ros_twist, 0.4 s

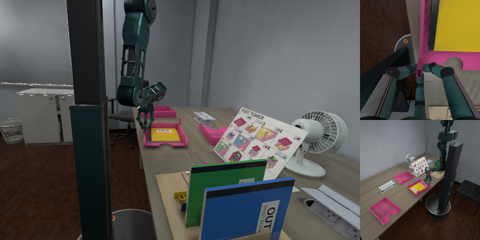R 122 200 863, -5 0 -100, 82 -57 -4, 11, tips 0 -14 154, 11 6 152, -13 8 153. Base. Camera 29 -840 1211, 27 92 -27, 96 -26 7

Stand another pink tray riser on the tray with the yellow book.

twist: {linear: {x: 0.001, y: 0.001, z: -0.021}, angular: {x: 0.00, y: 0.00, z: 0.00}}
gripper: {position: 0.000}
thumb: {thumb_x: 0.000, thumb_y: 0.000, thumb_z: 0.000}
index: {index_x: 0.000, index_y: 0.000, index_z: 0.000}
middle: {middle_x: 0.000, middle_y: 0.000, middle_z: 0.000}
cmd_vel: {linear: {x: 0.000, y: 0.000}, angular: {z: 0.000}}
